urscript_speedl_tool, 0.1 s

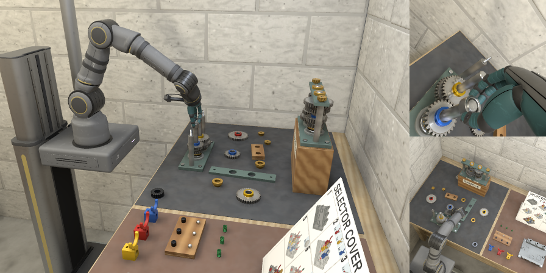R -36 494 1224, 3 100 0, 31 -1 95, 22, tips 13 21 104, 20 56 105, 4 56 105. Base. Camera 1478, 0 41 91, 100 0 0

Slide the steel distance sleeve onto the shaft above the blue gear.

speedl(in_tool([0.005, -0.003, 0.135, 0.00, 0.00, 0.00]), a=5)
rq_move(232)
set_thumb([-0.010, 0.002, 0.003])
set_index([0.000, 0.000, 0.000])
set_middle([0.000, -0.012, -0.006])
set_base([0.000, 0.000, 0.00])
